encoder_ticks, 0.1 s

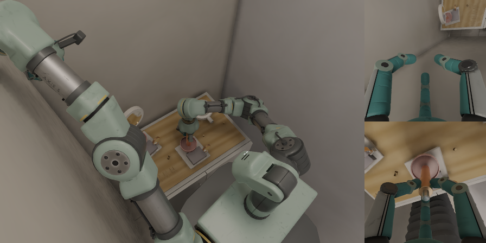R joints 50 35 -56 109 111 -135 -98, 455 -187 154, 0 -1 -100, -88 -47 0, 18, tips 0 -17 145, 15 9 145, -14 9 146. L joints 142 -10 124 24 -65 -134 61, 584 153 772, 41 -20 -89, -89 -30 -34, 40, tips 0 28 147, 24 -14 146, -24 -14 147. Torso joints 494. Base. Camera 36 236 1265, 38 -35 -86, -69 -72 -2
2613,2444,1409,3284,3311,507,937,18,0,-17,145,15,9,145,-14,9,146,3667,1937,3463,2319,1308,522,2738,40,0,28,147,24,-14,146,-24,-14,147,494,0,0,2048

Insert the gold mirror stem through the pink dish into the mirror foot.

2651,2461,1349,3275,3291,582,1349,3,0,6,132,-15,-7,123,16,-9,122,3665,1941,3466,2309,1308,518,2746,40,0,28,147,24,-14,146,-24,-14,146,494,0,0,2048
